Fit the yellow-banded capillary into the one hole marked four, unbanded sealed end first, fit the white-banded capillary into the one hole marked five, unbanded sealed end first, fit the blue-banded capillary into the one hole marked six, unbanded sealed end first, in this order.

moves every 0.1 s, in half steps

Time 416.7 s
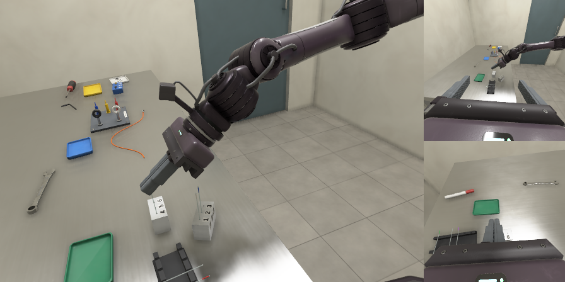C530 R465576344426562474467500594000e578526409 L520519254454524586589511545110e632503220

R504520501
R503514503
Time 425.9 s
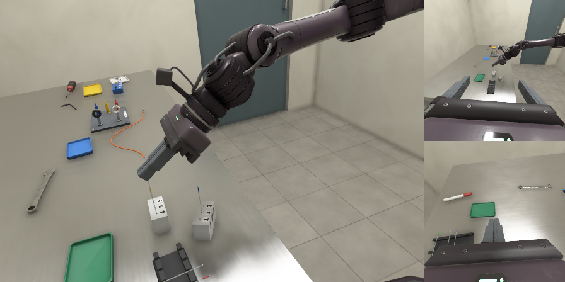C530 R464571348425562475468500595000e577522412 L520519254454524586589511545110e633503220

hold
hold
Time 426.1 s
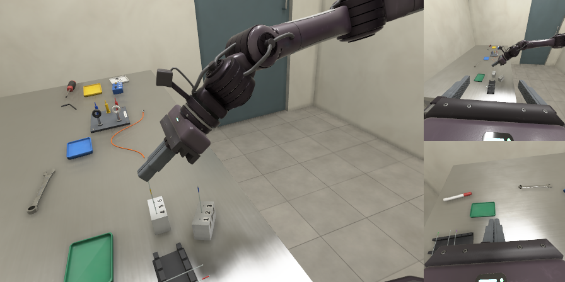C530 R464571348425562475468500595000e577522412 L520520254454524586589511545110e633503220

hold
R504500501
hold
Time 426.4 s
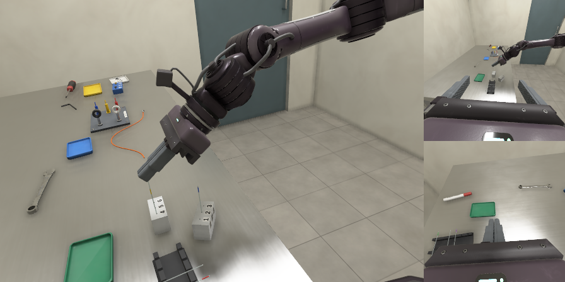C530 R464571348425562475468500595000e577522412 L520520254454524586589511545110e632503220

R504502501
hold
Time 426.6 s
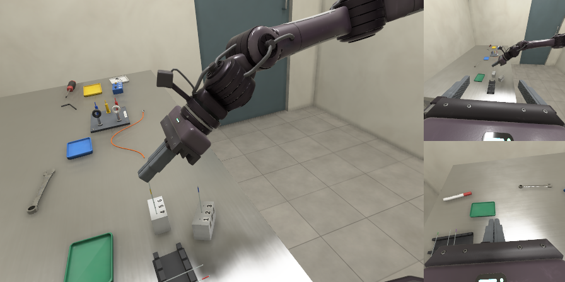C530 R464571348425562475468500595000e577523412 L520519254454524586589511545110e632503220

R503502500
hold
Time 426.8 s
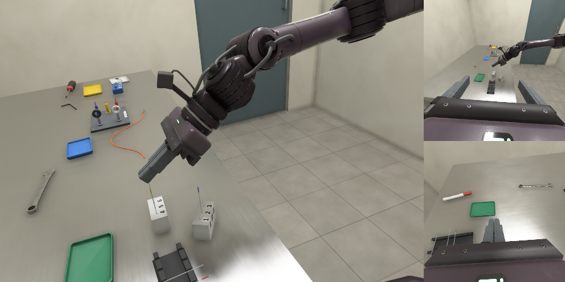C530 R464572348425562475468500595000e577523412 L520519254454524586589511545110e632503220

hold
hold
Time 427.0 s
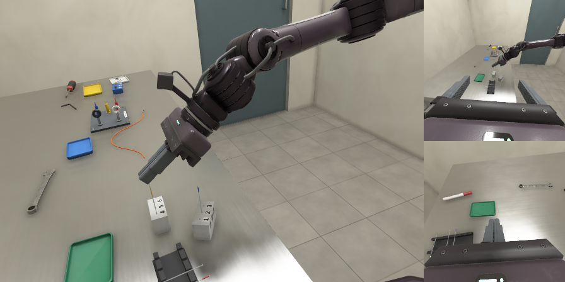C530 R464572348425562475468500595000e577523412 L520520254454524586589511545110e632503220

R503502503
R503508503
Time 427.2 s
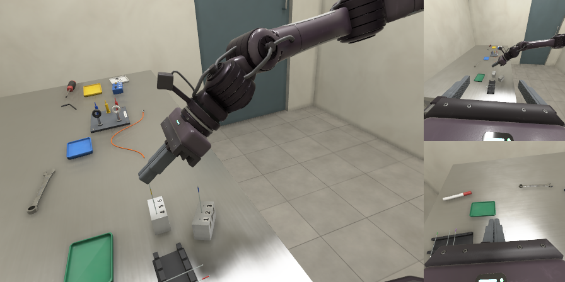C530 R464572348425562475468500595000e577523412 L520519254454524586589511545110e632503220

R504516501
R504520501
